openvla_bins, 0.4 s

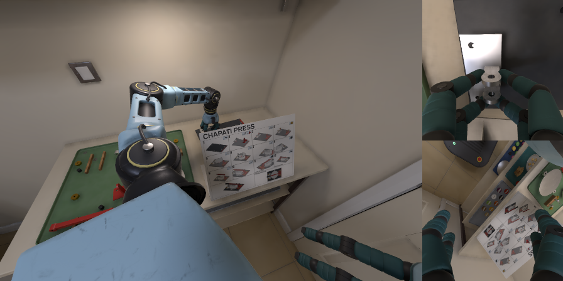R 196 193 200, -19 40 90, -82 -57 8, 112, tips 19 -66 131, 19 66 131, -19 66 131, -19 -66 131. L -5 -48 803, -2 72 69, 94 -23 26, 15, tips 19 14 130, 19 -17 131, -19 -5 128, -19 4 128. Base. Head 60 46. Camera 1435, 0 -70 -72

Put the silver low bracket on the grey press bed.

128 128 128 128 128 128 255 128 128 128 128 128 128 128 128 128 128 128 128 128 129 128 127 129 127 1 128 128 128 128 128 128 128 129 127 128 127 127 128 128 128 128 128
